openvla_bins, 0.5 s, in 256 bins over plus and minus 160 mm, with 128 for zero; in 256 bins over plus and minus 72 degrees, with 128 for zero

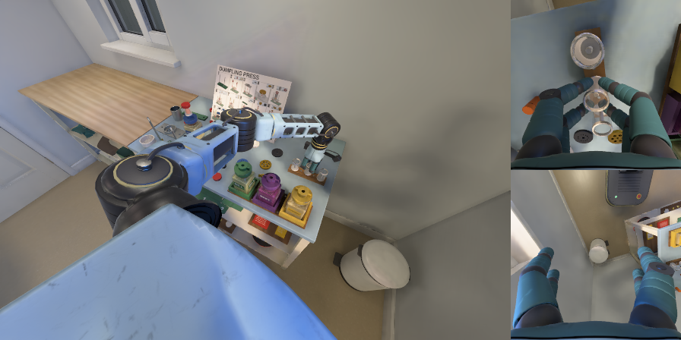R 439 238 93, 0 61 79, -67 -58 46, 112, tips 19 -66 131, 19 66 131, -19 66 131, -19 -66 131. L 235 -11 736, 1 61 79, -62 62 -48, 6, tips 19 11 129, 19 -11 129, -19 -10 129, -19 12 130. Base. Head 48 52. Camera 634, 0 -62 -79

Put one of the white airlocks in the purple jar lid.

128 128 128 128 128 128 255 128 128 128 128 128 128 128 128 128 128 128 128 103 101 72 128 128 128 0 128 128 128 128 128 128 128 128 128 128 128 128 128 128 128 128 128
